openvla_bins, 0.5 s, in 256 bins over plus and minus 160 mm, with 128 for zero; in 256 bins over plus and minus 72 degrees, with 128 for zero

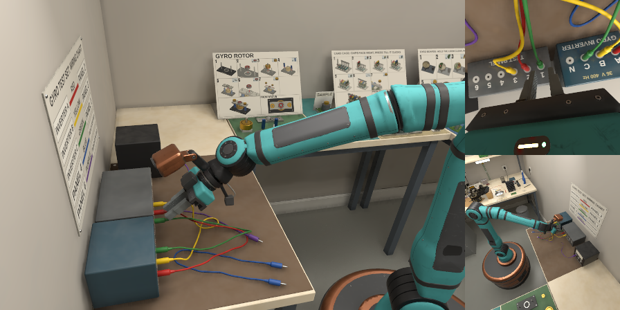R -162 144 876, -77 63 12, 28 50 -82, 23. Base. Camera 663, 4 -86 -51

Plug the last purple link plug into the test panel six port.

170 137 126 138 84 91 53 128 128 128
